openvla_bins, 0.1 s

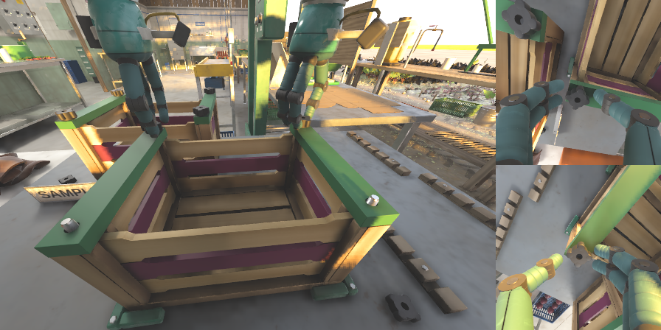R 99 -93 306, -1 80 59, -71 42 -57, 41, tips 0 -30 146, 12 29 146, -12 26 147. L -159 -76 282, 0 81 59, 30 57 -77, 40, tips 0 29 145, 12 -27 146, -12 -29 146. Base. Head 10 36. Camera 297, 0 -81 -59

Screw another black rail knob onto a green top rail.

128 126 127 128 128 128 81 128 128 128 128 128 128 128 128 128 128 127 127 128 128 128 80 128 128 128 128 128 128 128 128 128 128 128 128 128 128
